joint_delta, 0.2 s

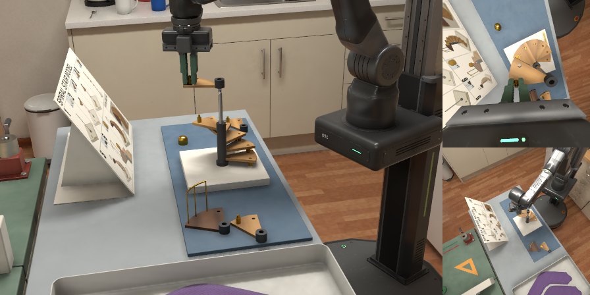R joints 1 36 61 0 82 -48, 625 -78 1118, 0 0 -100, -73 69 0, 10. Torso joints 484. Base. Camera 1287 1057 1572, -49 -75 -44, -83 56 -3

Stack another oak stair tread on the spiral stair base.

R500505517500478500490 B500500500
